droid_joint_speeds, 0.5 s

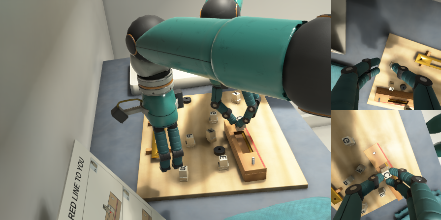R joints 134 47 -92 100 -65 81 96, 445 -22 89, -13 -2 -99, -94 31 11, 5, tips 0 -12 146, 12 15 147, -12 6 145. L joints 133 53 -98 81 -68 81 -18, 586 123 102, 0 0 -100, 35 -93 0, 24, tips 0 21 146, 12 -20 146, -12 -20 146. Torso joints 363. Base. Camera 485 659 526, 15 -85 -51, -99 -10 -11

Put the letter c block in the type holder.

[-0.08, -0.06, -0.02, -0.14, 0.05, 0.05, -0.11, 1.00, 0.000, 0.000, 0.000, 0.000, 0.000, 0.000, 0.000, 0.000, 0.000, 0.00, 0.00, 0.00, 0.00, 0.00, 0.00, 0.00, 0.81, 0.000, 0.000, 0.000, 0.000, 0.000, 0.000, 0.000, 0.000, 0.000, 0.000, 0.000, 0.000, 0.000]
